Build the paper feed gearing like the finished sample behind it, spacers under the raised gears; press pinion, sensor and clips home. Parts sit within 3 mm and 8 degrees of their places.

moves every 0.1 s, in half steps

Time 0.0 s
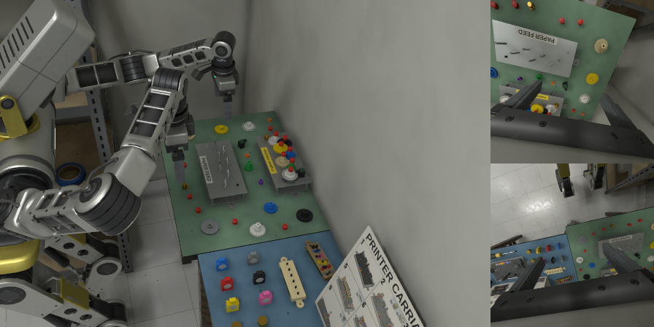C544 R467702453500600500473500596110e449659385 L490739554500600500473500596110e424712560

hold
R500496500 L500496500
R500484500e500484500 L500484500e500484500
R500468500e500466500 L500468500e500468500
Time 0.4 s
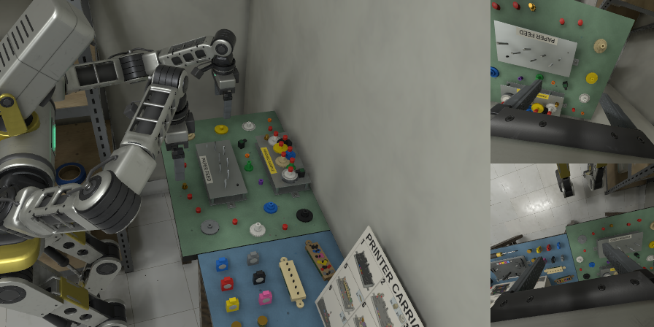C544 R467699453500600500473500596110e449658385 L490737554500600500473500596110e424711560

R500456500e500456500 L500454500e500456500
R500448500e499454502 L500448500e503452499
R500448500e499456502 L500450500e503452499
R500456500e500458500 L500456500e500458500
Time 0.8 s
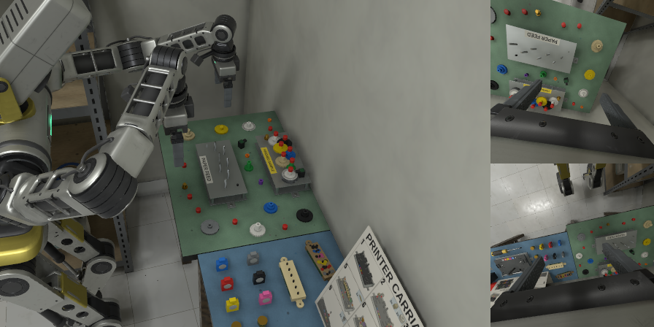C544 R467688453500600500473500596110e449648385 L490726554500600500473500596110e424701560

R500460500e500460500 L500460500e500458500
R500464500e500460500 L500462500e500460500
R500462500e500460500 L500462500e500460500
R500460500e500460500 L500462500e500460500
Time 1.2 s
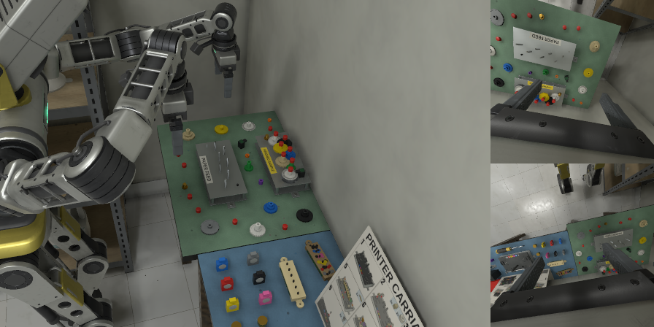C544 R467680453500600500473500596110e449639385 L490717554500600500473500596110e424692560

R500464500e501462498 L500464500e499462502
R500476500e503466497 L500474500e497470501
R500490500
hold
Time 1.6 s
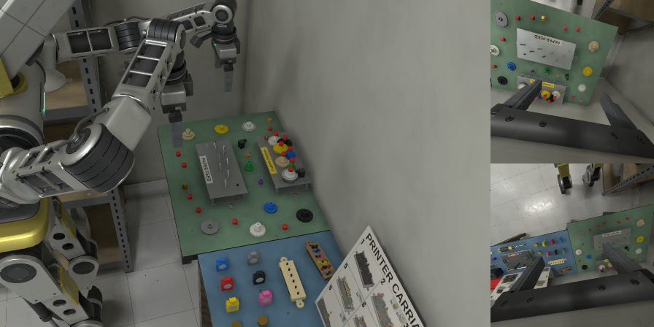C544 R467676453500600500473500596110e449633384 L490713554500600500473500596110e424686560

hold
hold
hold
B499500498
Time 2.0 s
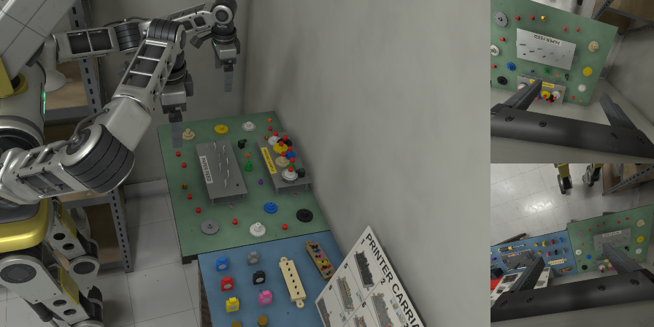C544 R467675453500600500473500596110e449633384 L490713554500600500473500596110e424686560

B491500488
B478501471
R495498496 L497496497 B465501455
B456502444
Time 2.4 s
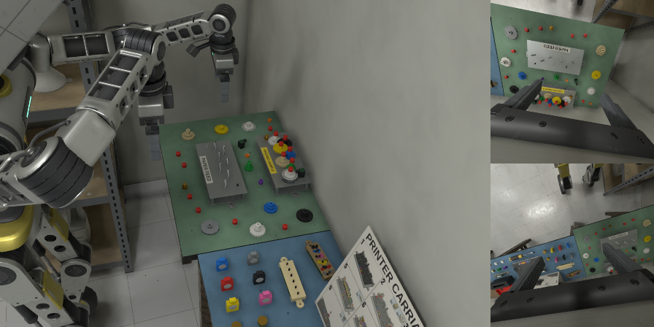C544 R455675441500600500483500599110e435633376 L489713538500600500483500599110e424686553

R497498497 B454502441
L500500500 B459502446
B468502458
B481501475
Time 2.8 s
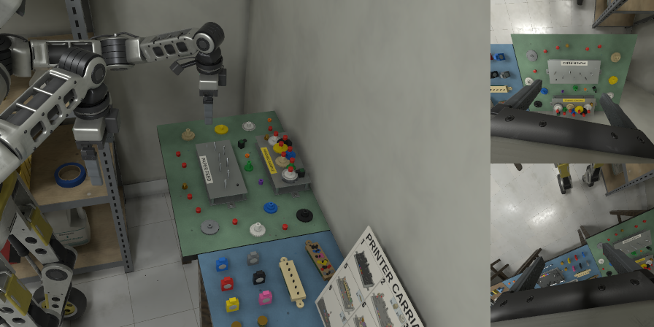C544 R434675424500600500498500600110e402633363 L482713516500600500498500600110e420686539

L503502503 B495500488
R505502504 L502504505 B502500484
L504504502 B502500469
R499500497 B500500460
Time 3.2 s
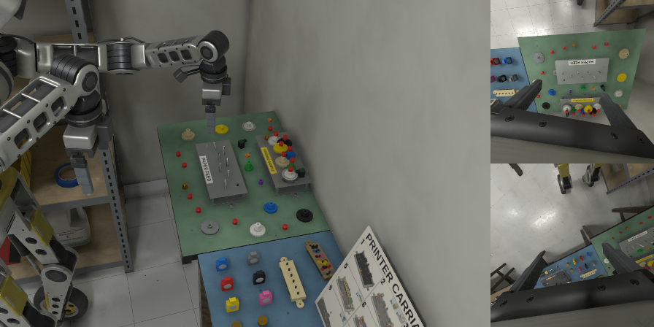C544 R433676418500600500505500600110e395633359 L486713506500600500505500600110e424686534

B500500464
B500500480
B505500490
R502500505 L500500504 B516500486
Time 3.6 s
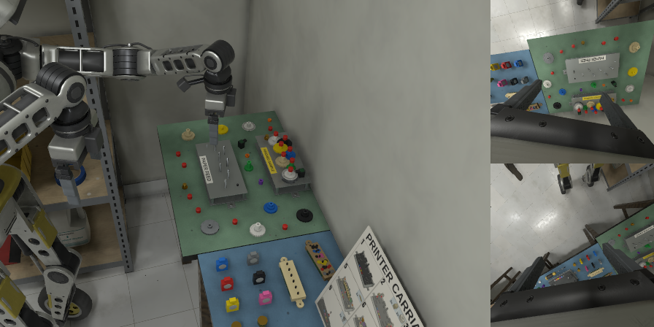C544 R431675412500600500511500599110e388633355 L490713497500600500511500599110e430686527

R503500499 B530499472
L505504494 B543498458
L505504494 B553497449
R501502498 B559497443
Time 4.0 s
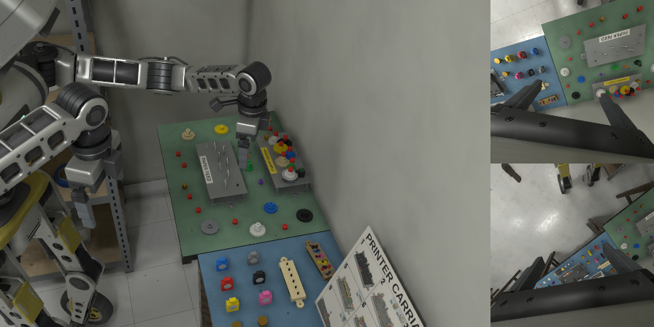C544 R444675397500600500524500597110e393633347 L513713473500600500524500597110e454686514

B561497440
B559497441
B555497445
B548498453
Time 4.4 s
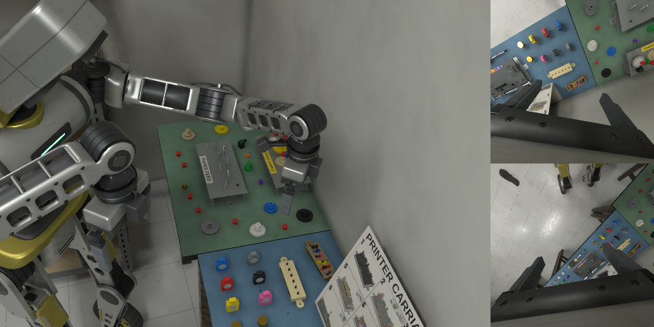C544 R457676375500600500540500591110e399633335 L539713438500600500540500591110e488686488

B537498463
B525499475
B511500489
R498498504 L497498505
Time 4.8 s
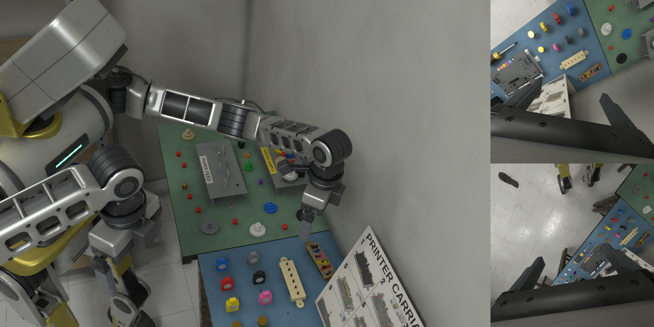C544 R461676366500600500546500589110e400633329 L546713424500600500546500589110e502686474

hold
hold
hold
hold
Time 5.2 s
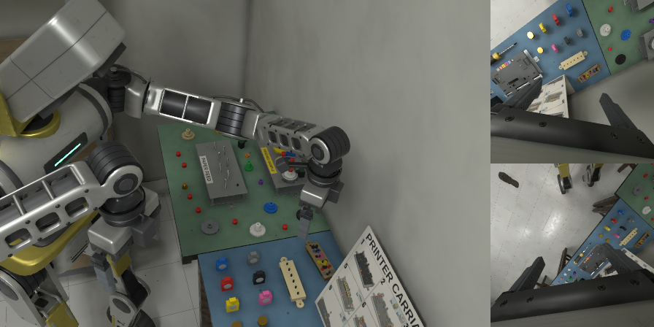C544 R461676367500600500546500589110e400633329 L546713425500600500546500589110e501686475

hold
hold
L502500501
L507498508500498496500
L515494520502494492500e503494521
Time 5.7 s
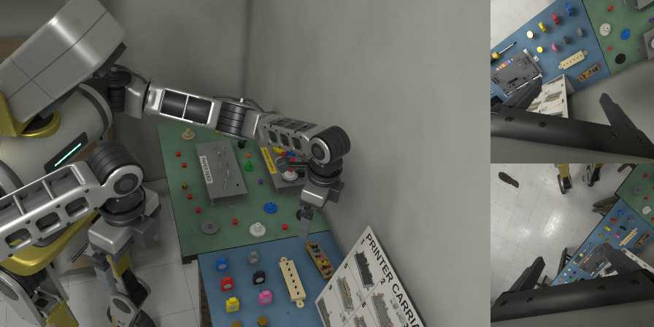C544 R461676367500600500546500589110e401633329 L547713426501600500545499589110e502686475

L521492532503492488500e506486536
L528490544503490484500e507484547
L530490554502486481500e506482560
L530492564502484481500e503478570
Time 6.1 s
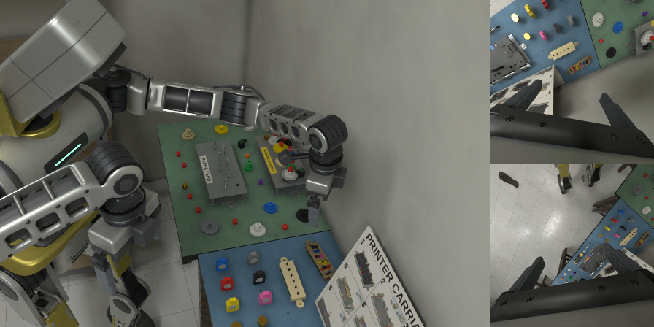C544 R461676367500600500546500589110e401633329 L552711435512599503537493592110e503683485

L527498576504484482500e498480576
L522506585505482485500e489480585
L513514592504480486500e486476588
L501526599502480490500e478478596
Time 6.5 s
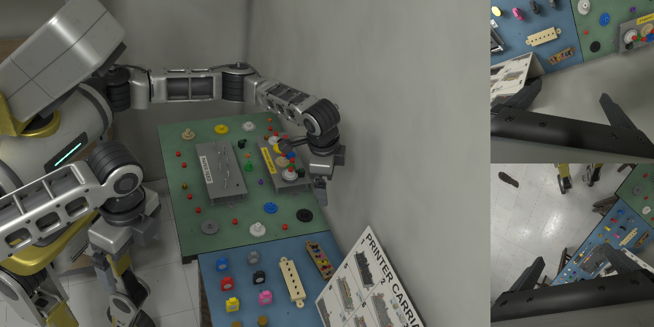C544 R461676367500600500546500589110e401633329 L557712453524597509523486596110e501678503

L487538604500480496500e467482600
L474548605499478502500e460486596
Re501500498 L458556602497476505500e455486589
L445562596494474508500e449492587
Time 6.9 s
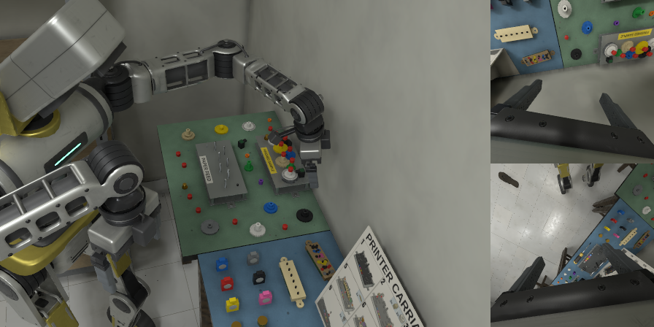C544 R461676367500600500546500589110e401633329 L551722475523597512507486599110e492675524

Re500498500 L434564586492474512500e444494578
L426564574491476516500e446500570
L423560562488476517500e446504561
L425554547488476517500e448502551
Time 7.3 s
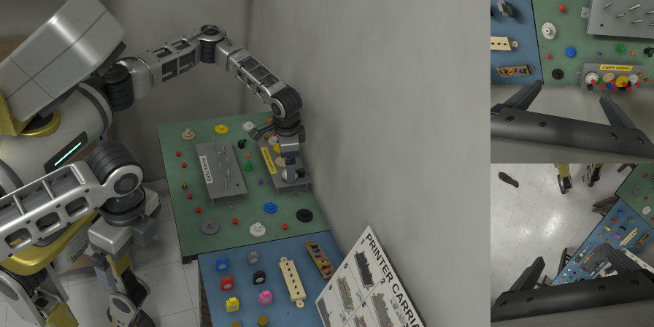C544 R461675367500600500546500589110e401633329 L535736492511599508489493599110e480675540

L430546536489480515500
L440538525491484511500
L454526514491488509500
L470516508495492506500
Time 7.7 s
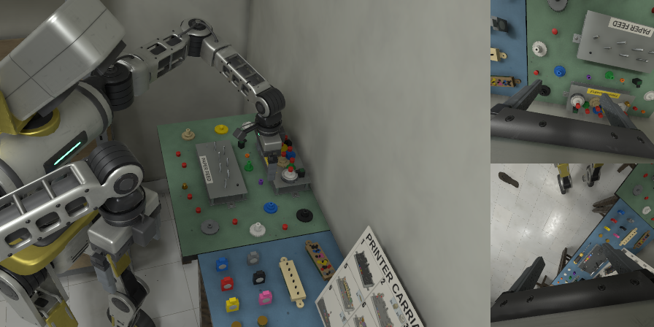C544 R460675367500600500546500589110e401633329 L522744498502600501476500597110e471675547

L485508504498496504500
hold
hold
hold
L507500532500500500460
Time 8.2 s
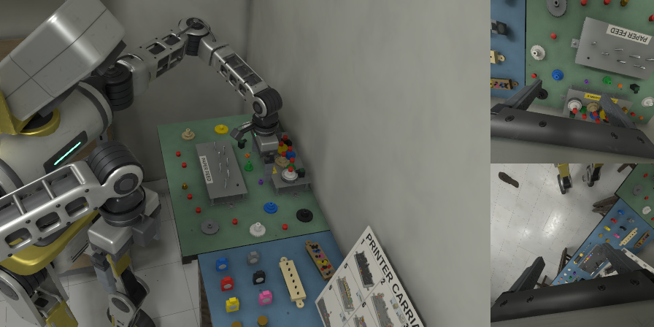C544 R461675367500600500546500589110e401633329 L520745498500600500474500597110e470675548

L513506563500500500460
L513532572500500500460
L511560562500500500460
L506586540500500500460
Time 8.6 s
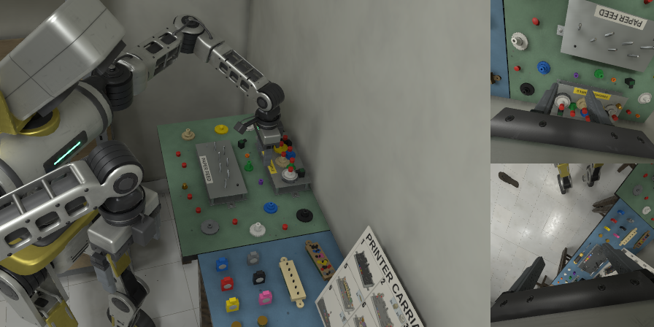C544 R460675367500600500546500589110e401633329 L523752512500600500474500597037e466675550

L501596516500500500487
L499586502
L500566500
L500538500
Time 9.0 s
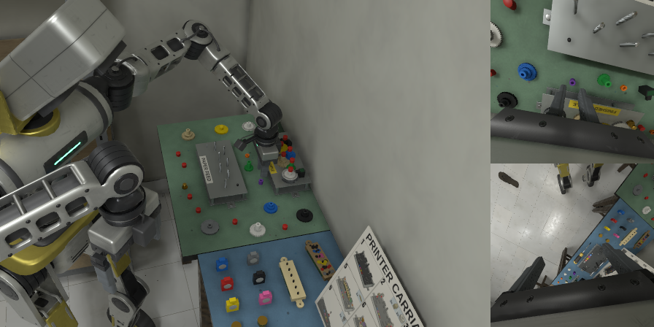C544 R461675367500600500546500589110e401633329 L523771514500600500474500597024e471678547

hold
hold
hold
hold
L500520500
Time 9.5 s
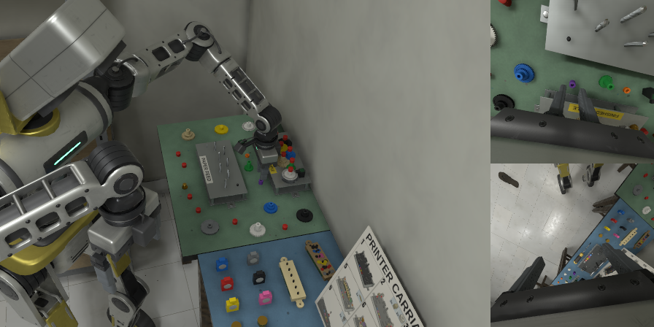C544 R461675367500600500546500589110e401633329 L523772514500600500474500597024e471678546

L500538500
L497540501
L499530502
L500518500
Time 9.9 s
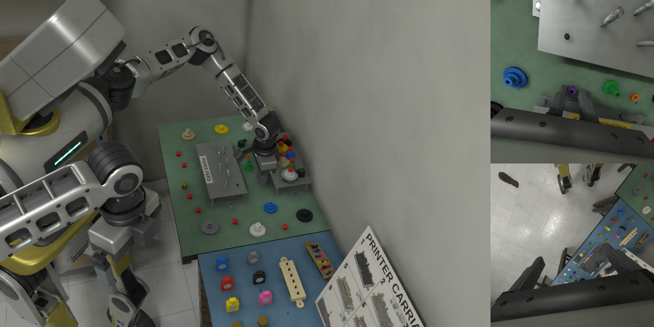C544 R461675367500600500546500589110e401633329 L523780514500600500474500597024e474680544

L501508498
hold
hold
L500500500502500501485
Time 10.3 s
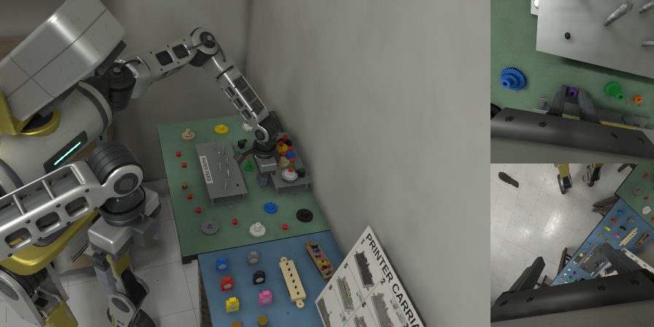C544 R461675367500600500546500589110e401633329 L523781514500600500474500597024e475681544

hold
L500500500
hold
L500500500498500499495
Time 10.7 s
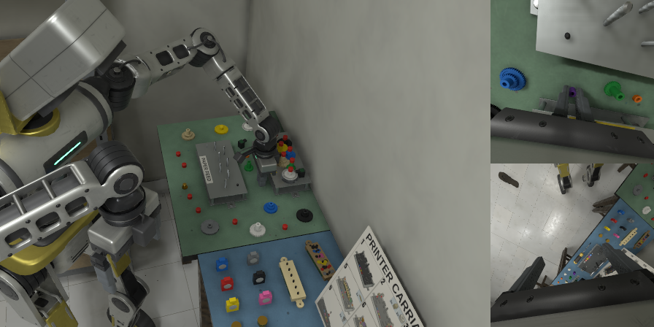C544 R461675367500600500546500589110e401633329 L523781514500600500474499597013e475681543

L500500500500500500504
hold
hold
hold
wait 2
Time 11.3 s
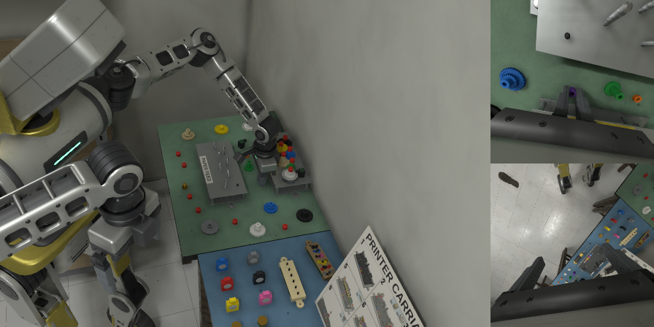C544 R461675367500600500546500589110e401633329 L523781514500600501474499597013e475681543

L497466501
L495430502
L480410511
L459412518
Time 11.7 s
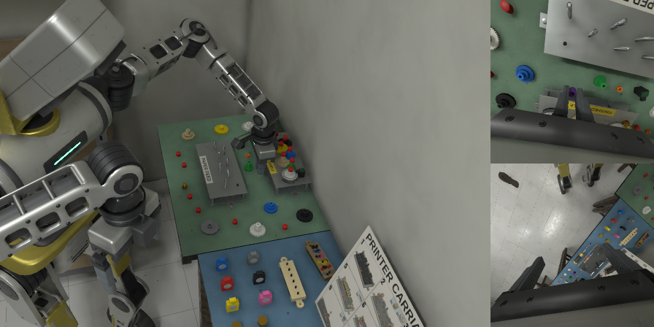C544 R461675367500600500546500589110e401633329 L520766515500600501474499597013e468677548

L434432529
Re498500499 L414456538e403482543
L403482543
L401498543
